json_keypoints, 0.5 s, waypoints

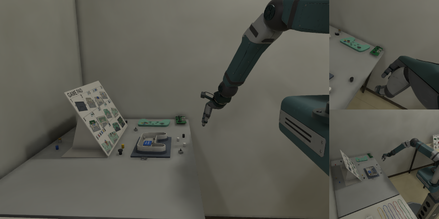R 713 343 861, 4 35 -94, 100 5 6, 16, tips 15 25 124, 15 68 125, 7 44 74. Base. Camera -378 370 1178, 96 15 -23, 15 -99 -1
{"arm": {"points": [707.3, 302.0, 974.0, 694.5, 342.5, 860.3, 730.6, 344.3, 862.6], "thumb": [15.1, 24.8, 124.3], "index": [15.4, 68.1, 125.3], "middle": [6.6, 43.8, 74.5]}, "base": [0.0, 0.0, 0.000]}

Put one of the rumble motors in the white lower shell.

{"arm": {"points": [704.9, 303.7, 975.4, 692.8, 343.9, 861.5, 728.5, 345.6, 864.0], "thumb": [14.9, 24.2, 124.2], "index": [15.3, 68.2, 125.3], "middle": [6.5, 43.9, 74.1]}, "base": [31.8, -0.4, -0.009]}
